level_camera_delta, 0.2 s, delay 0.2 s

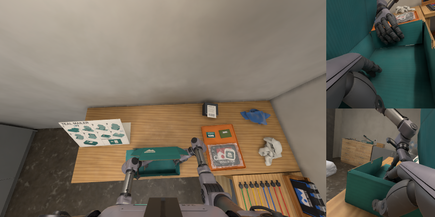R 123 956 -88, -28 82 -49, -93 -36 -7, 15, tips 18 41 123, 23 71 125, 5 71 124, -13 70 121, -34 75 109. L -87 978 -83, 26 95 -18, -79 10 -61, 96, tips 16 16 121, 26 -105 124, 5 -106 125, -16 -108 122, -40 -102 103. Base. Head 0 69. Camera 1793, 0 93 36, 100 0 0

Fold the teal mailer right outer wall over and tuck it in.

R498513499494504501486t500521490i499492498m500499499r500499500l500497501 L500512494498500499500t496500500i500500500m500499500r500501501 B500500500 E500500
